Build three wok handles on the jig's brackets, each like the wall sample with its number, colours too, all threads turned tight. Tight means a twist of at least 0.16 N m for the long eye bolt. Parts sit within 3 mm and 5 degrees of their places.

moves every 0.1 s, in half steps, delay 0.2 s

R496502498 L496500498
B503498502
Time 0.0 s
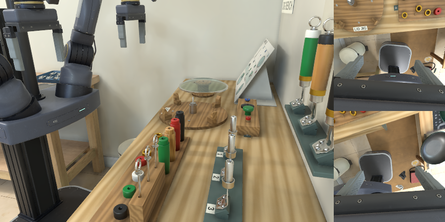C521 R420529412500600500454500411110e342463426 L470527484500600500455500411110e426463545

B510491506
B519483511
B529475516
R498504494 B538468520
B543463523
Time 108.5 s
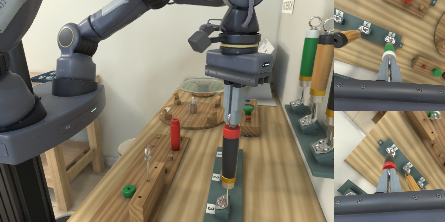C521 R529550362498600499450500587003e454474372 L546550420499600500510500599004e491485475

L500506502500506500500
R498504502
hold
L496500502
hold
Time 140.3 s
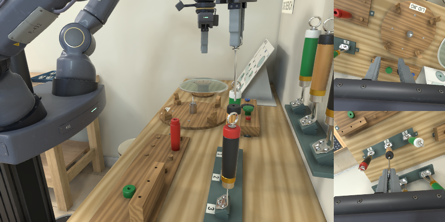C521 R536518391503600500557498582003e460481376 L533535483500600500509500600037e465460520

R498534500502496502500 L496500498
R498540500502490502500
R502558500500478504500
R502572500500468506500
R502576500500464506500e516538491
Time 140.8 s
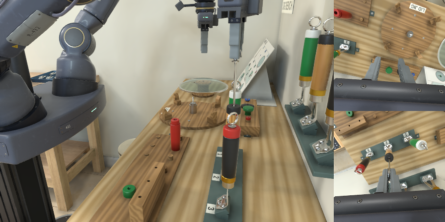C521 R536526391502600501553498585003e460483373 L533535483500600500509500600037e465459520

R500572498500466502500e513534485
R498564500500468500500
R496556500500470500500
R496544500500476500500
R496534498500484500500
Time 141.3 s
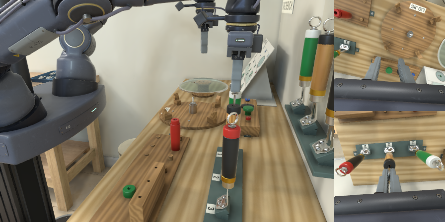C521 R537544392498600500524500597003e463491370 L533535483500600500509500600037e465460520

R496518498500492500500
R496506500
hold
R496506500500500500500
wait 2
R496506500500546500500
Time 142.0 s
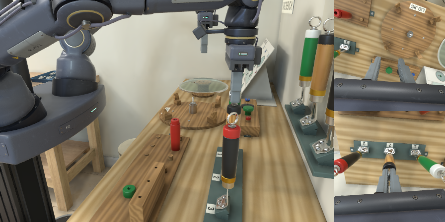C521 R537550391498600500514500599003e463493368 L533535483500600500509500600037e465460520

R496506500500592500500
R496506500500610500500
R496506500500614500500e498494502
R496506500500612500500
R496506500500612500500
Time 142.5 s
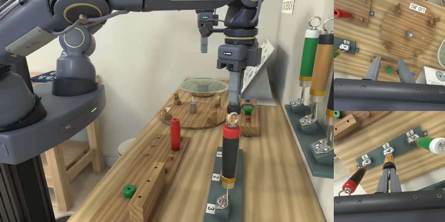C521 R537550391499600501569500572003e463492368 L533535483500600500509500600037e465460520

R496506500500614500500
R496506500500612500500
R496506500500612500500e500492504
R496506500500612500500
R496506500500614500500
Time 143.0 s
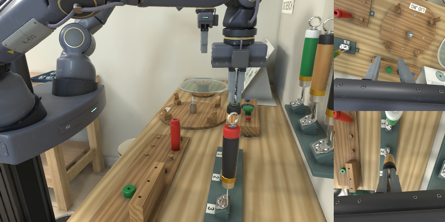C521 R537550391501600502598500478003e461488369 L533535483500600500509500600037e465460520

R496506500500616500500
R496506500500616500500
R498506500500612500500
R498506500500612500500e501496512
R498506500500612500500
